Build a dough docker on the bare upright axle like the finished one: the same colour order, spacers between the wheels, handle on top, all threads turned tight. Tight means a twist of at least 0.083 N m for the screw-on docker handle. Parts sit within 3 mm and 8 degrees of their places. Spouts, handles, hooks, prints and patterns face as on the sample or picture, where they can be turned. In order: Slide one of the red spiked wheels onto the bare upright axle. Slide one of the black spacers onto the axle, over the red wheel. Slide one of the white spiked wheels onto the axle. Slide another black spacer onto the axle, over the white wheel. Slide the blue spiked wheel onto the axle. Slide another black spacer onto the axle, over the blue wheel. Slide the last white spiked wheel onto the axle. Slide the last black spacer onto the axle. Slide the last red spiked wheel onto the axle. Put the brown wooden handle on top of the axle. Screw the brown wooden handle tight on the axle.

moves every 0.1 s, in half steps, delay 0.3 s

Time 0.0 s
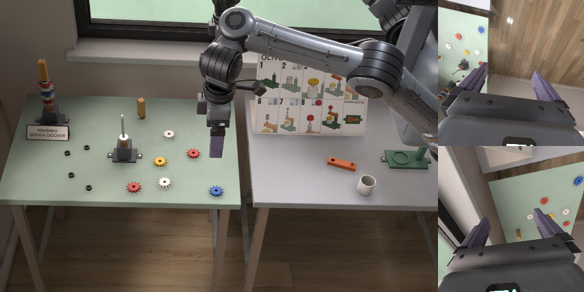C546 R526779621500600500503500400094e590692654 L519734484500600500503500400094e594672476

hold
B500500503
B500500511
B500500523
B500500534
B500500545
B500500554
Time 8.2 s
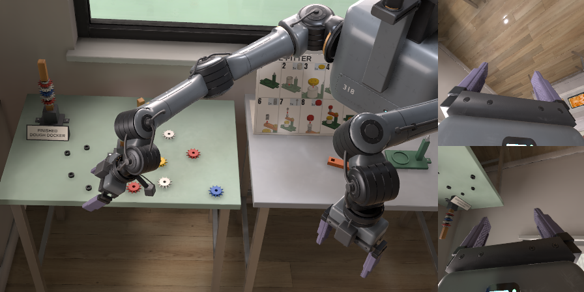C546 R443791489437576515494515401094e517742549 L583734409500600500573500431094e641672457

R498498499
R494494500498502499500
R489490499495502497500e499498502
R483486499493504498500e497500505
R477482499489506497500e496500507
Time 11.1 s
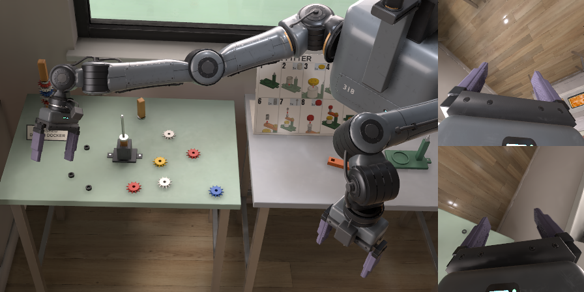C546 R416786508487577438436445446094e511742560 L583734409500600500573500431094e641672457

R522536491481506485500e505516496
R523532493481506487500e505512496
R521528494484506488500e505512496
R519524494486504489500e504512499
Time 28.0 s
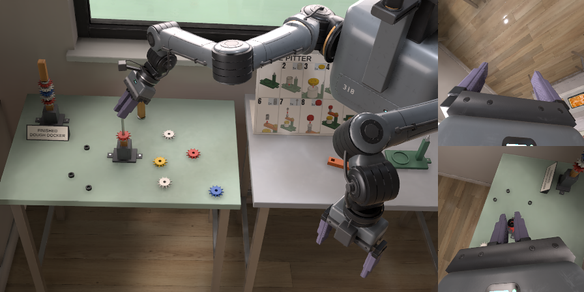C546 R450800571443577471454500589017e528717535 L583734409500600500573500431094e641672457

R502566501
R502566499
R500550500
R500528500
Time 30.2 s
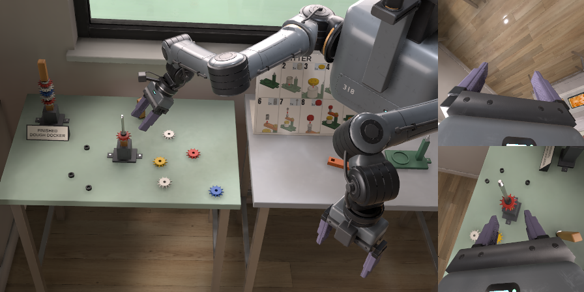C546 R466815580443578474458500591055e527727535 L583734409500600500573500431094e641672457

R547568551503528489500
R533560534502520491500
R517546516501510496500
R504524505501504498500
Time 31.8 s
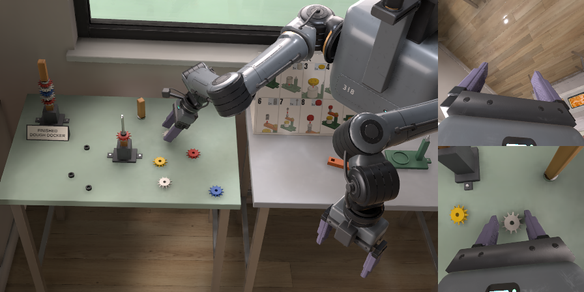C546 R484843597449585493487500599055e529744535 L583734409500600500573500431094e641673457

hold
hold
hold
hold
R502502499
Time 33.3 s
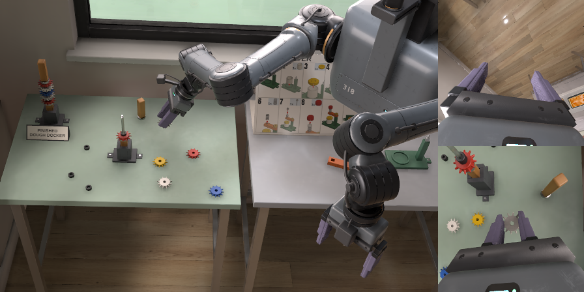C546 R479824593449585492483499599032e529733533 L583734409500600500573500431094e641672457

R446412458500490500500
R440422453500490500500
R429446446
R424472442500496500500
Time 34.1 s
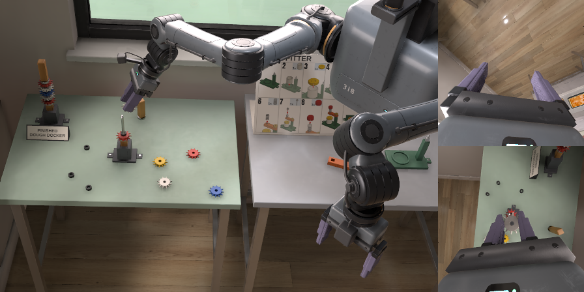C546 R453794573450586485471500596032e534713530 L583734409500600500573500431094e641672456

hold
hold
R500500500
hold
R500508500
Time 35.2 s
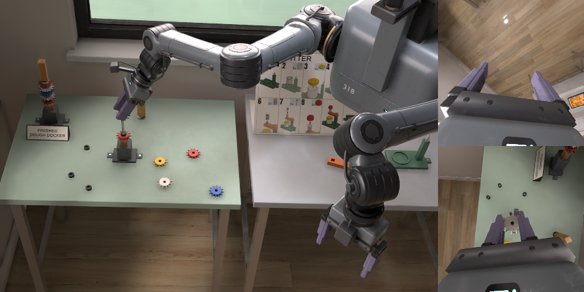C546 R450800571450585485471500596032e533716530 L583734409500600500573500431094e641672457

R500560500
R500544500
R500526500
R500512500
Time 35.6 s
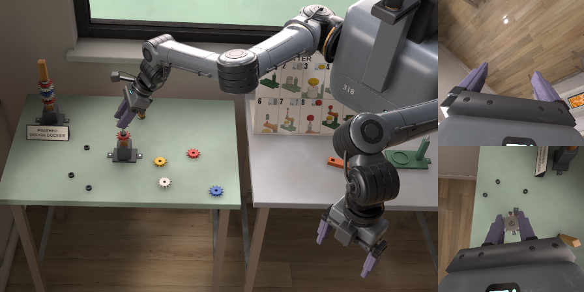C546 R450810571450585485471500596032e532722531 L583734409500600500573500431094e641672457

hold
R500500500
hold
R500500500500500500515
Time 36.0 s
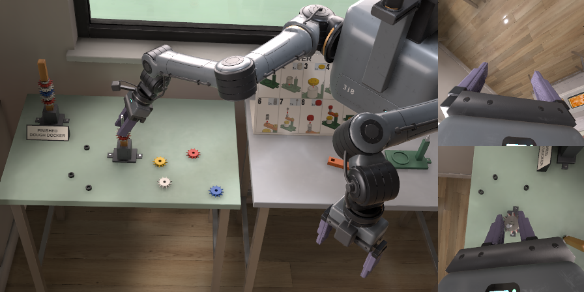C546 R450816571450585485471500596032e531726531 L583734409500600500573500431094e641672457

hold
hold
hold
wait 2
R500496500
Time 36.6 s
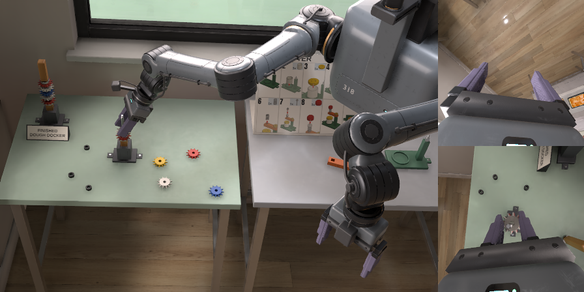C546 R450816571450585485471500596041e531726531 L583734409500600500573500431094e641672457

R500474500
R498448501
R496422501
R492410500498496501500
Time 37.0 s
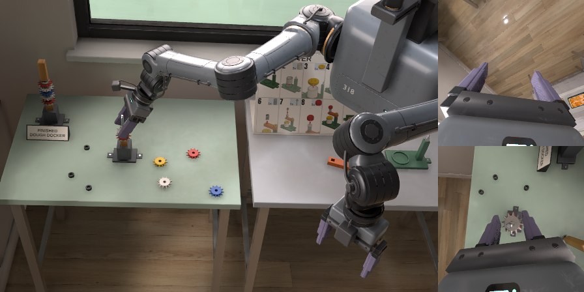C546 R450816571450585485471500596047e531726531 L583734409500600500573500431094e641672457

R472428504497488503500
R451464511497478505486
R437512513498470507500
R429548513497468509500
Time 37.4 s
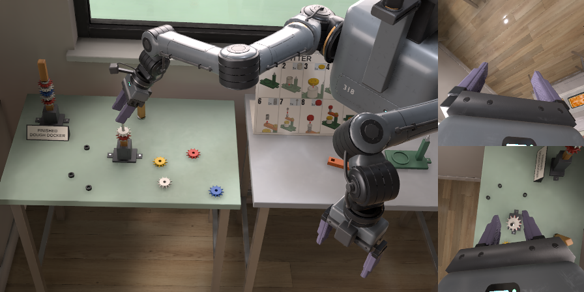C546 R448798571450585483469500595047e532717531 L583734409500600500573500431094e641672457

R429568513495468510500
R429574515493468511500
R439584512492472509500
R451592511493476506500
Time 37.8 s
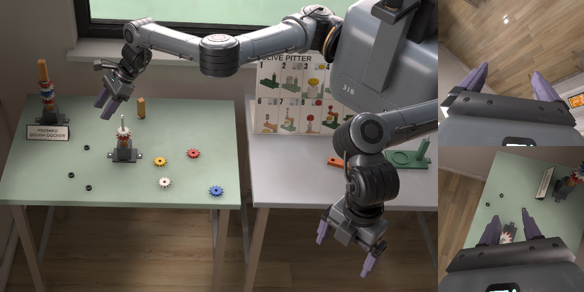C546 R434803574450582471449500586041e520720543 L583734409500600500573500431094e641672457

R464598507495482506500
R476598505497490505500
R488582502499496502500
R498560499
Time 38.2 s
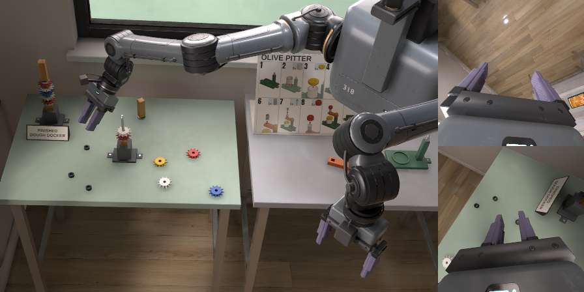C546 R422821576454578457432500574033e509734564 L583734409500600500573500431094e641672457

R500532500500500500500
hold
hold
hold
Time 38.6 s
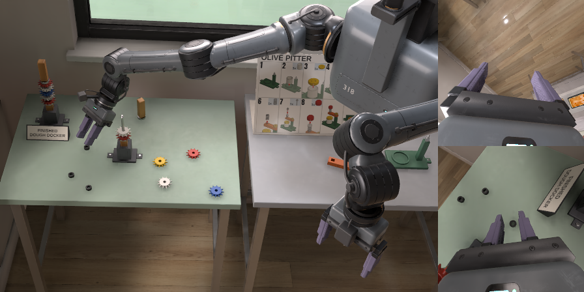C546 R419837576454577455430500571033e508747574 L583734409500600500573500431094e641672457

R499518498
R497536497
R499532498
R500518500
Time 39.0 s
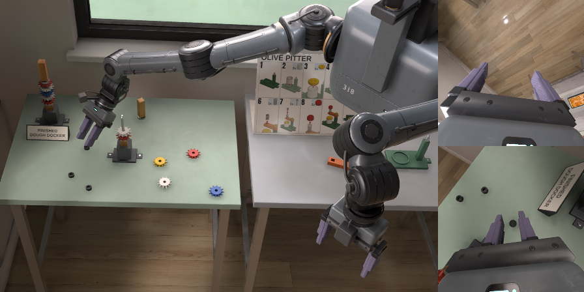C546 R419838577454577455430500571033e508748575 L583734409500600500573500431094e641672457

hold
R500504500
R501502502500500500481
hold
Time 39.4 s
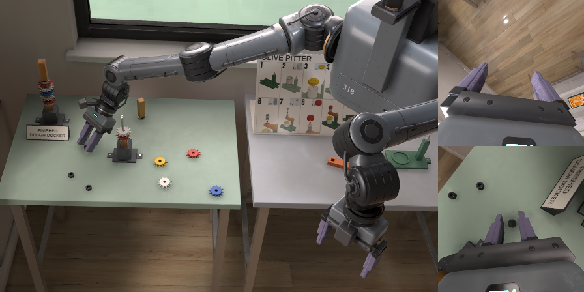C546 R419843576454577455430500571033e508752577 L583734409500600500573500431094e641672457

R500498500
hold
hold
hold
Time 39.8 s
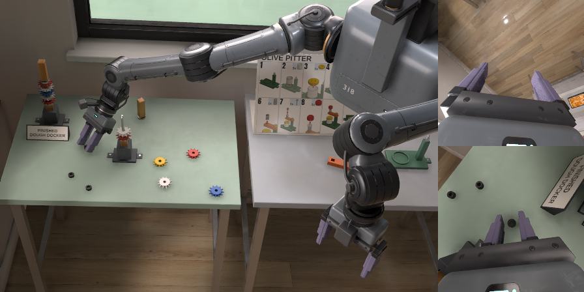C546 R419844576454577455430500571032e508752578 L583734409500600500573500431094e641672457

hold
R500500500500500500496
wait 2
R500478500500500500504e494478495
R500454500e493464485
R503428497e496448468
R513412496500502500500
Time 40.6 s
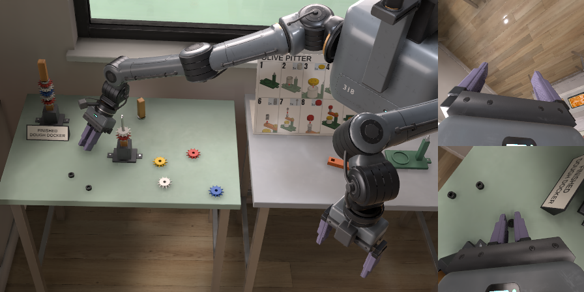C546 R419843576454577455430500571017e508752577 L583734409500600500573500431094e641672457

R524406495500508500500
R536410493500510500500
R549418489500512500500
R559424488499516498500
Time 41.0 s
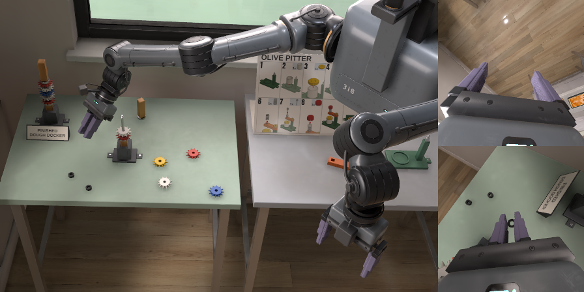C546 R421826576453576456431500573017e507741570 L583734409500600500573500431094e641672456

R565428487499518498500
R569434486500518500500
R571440485500520500500
R569450487499520498500
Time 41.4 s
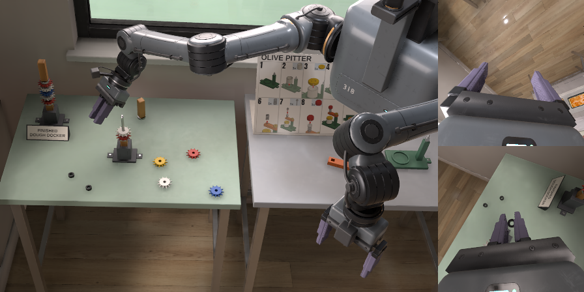C546 R432809574449576461439500580017e513726554 L583734409500600500573500431094e641672456

R553476490499514498500
R534500494502508499500
R516508497502504499500
hold
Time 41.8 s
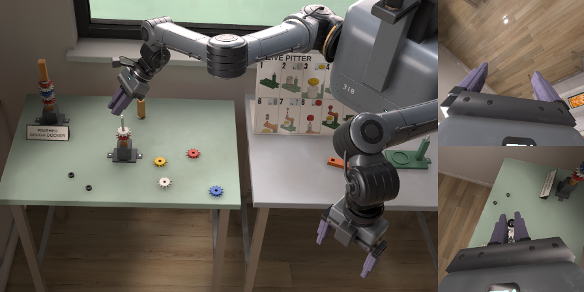C546 R447796571443576468451500587017e525716538 L583734409500600500573500431094e641672456

hold
R500500500
R502502499
R500508500
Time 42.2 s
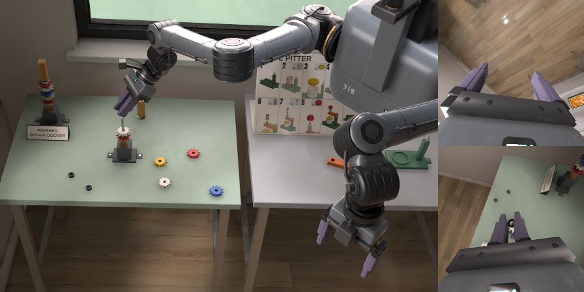C546 R450797570443577470454499589017e529716535 L583734409500600500573500431094e641672456

R500514500
R500518500
R500522500
R500530500
R501540502
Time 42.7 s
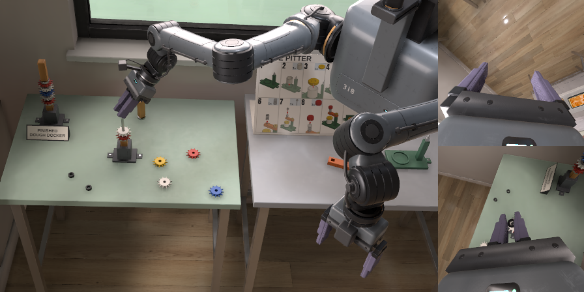C546 R450799570443577470453500589017e528717535 L583734409500600500573500431094e641672456

R501550502e491526505
R500552500e491524505
R500538500
R500522500
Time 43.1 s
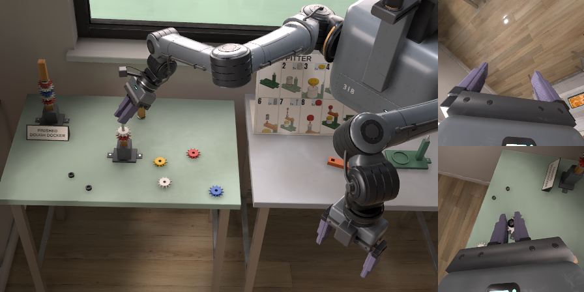C546 R450806570443577470453500588017e528721535 L583734409500600500573500431094e641672456

hold
R500502500
hold
hold
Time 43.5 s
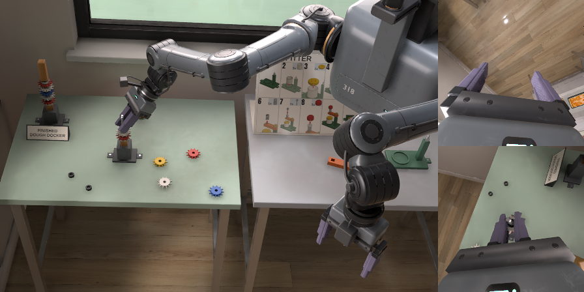C546 R450814571443577470453500589017e526725536 L583734409500600500573500431094e641672457

R500500500498500501515
hold
hold
hold
hold
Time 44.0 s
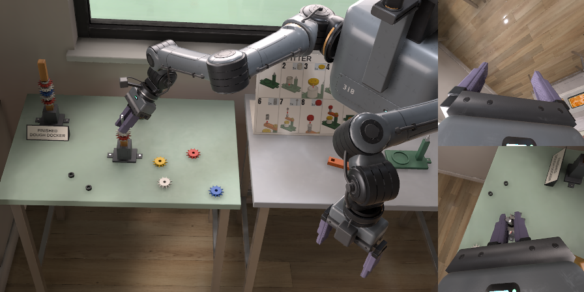C546 R450814570443576470453500589017e526725536 L583734409500600500573500431094e641672457

hold
hold
hold
R507490504500500500523
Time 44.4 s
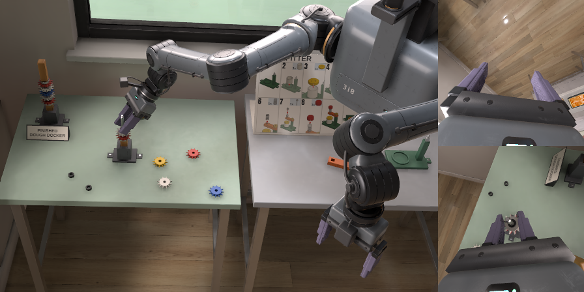C546 R450814571443576470453500589032e526725536 L583734409500600500573500431094e641672457

R522472510
R545470518
R575482526501496498500e501480502
R594498515501490498500e490462516
R599514489501480498500e483444528
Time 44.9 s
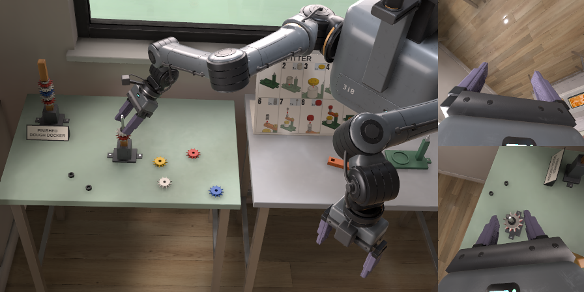C546 R453812572443576470454500589055e527724535 L583734409500600500573500431094e641672457

R597526460503472495500e486434531
R593532443502468493500e491444526
R591534435502466493500e502474506
R589534434505466494500e517502480
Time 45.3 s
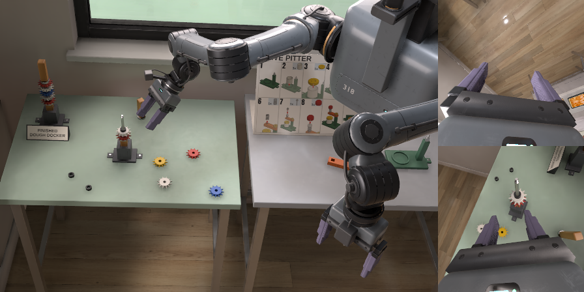C546 R471810574446577467447499585055e525716538 L583734409500600500573500431094e641672457

R589534435505466494500
R587534436505468494500
R585534437505468496500
R587534436505466496500
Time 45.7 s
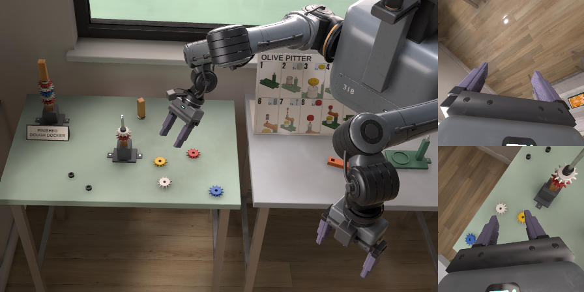C546 R491818560459580457428500569055e526709539 L583734409500600500573500431094e641672457

R586538439505468496500
R583544442505470496500
R567548453503474497500e539526469
R541546471502484499500e520528483
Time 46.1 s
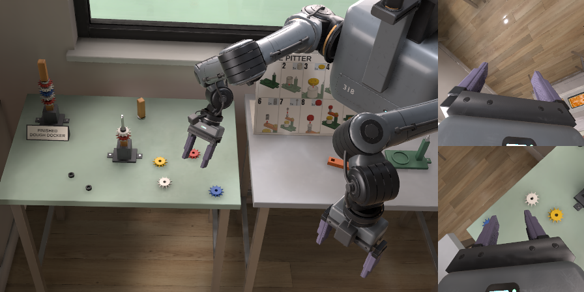C546 R511825546473583452413500549055e535714529 L583734409500600500573500431094e641672457

R519534488502492499500e512524490
Re503510497
R500502500
R498500501
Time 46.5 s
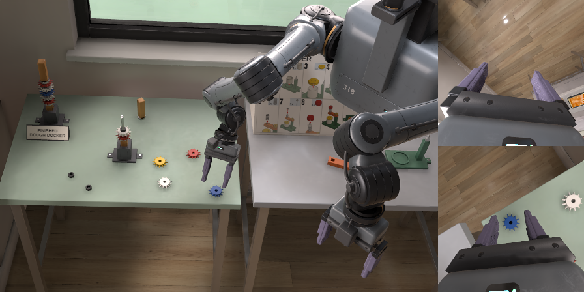C546 R525835536483585450405500532055e544720522 L583734409500600500573500431094e641672457

hold
R500510500
R498526501500504500500
R498532501
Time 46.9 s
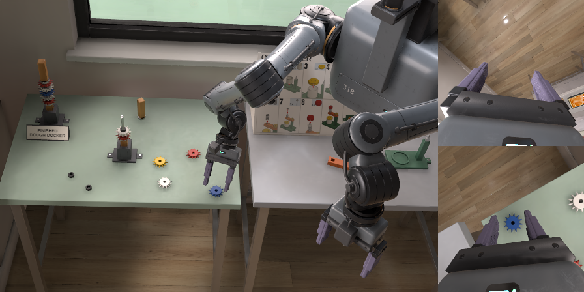C546 R526837536484585450405500531055e545722521 L583734409500600500573500431094e641672457

R500524500
R500512500
hold
R501502502
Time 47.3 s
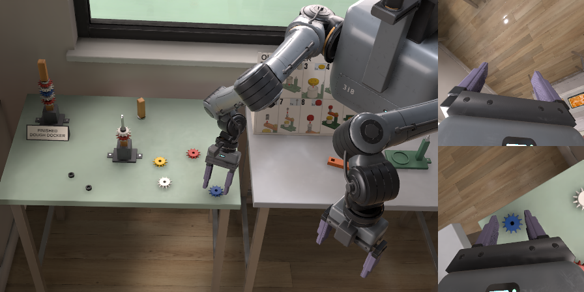C546 R526842536483585451405500532055e544725521 L583734409500600500573500431094e641672457

R501500502500500500472
R500500500
hold
hold
